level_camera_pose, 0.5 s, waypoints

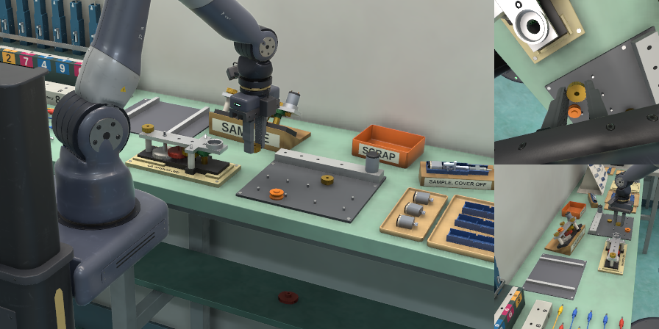R 25 698 1596, 0 100 0, 64 0 77, 26. Base. Camera 782, 1 42 91, 100 -1 0
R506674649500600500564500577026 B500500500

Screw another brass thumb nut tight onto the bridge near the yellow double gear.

R489669660500600500494500600000
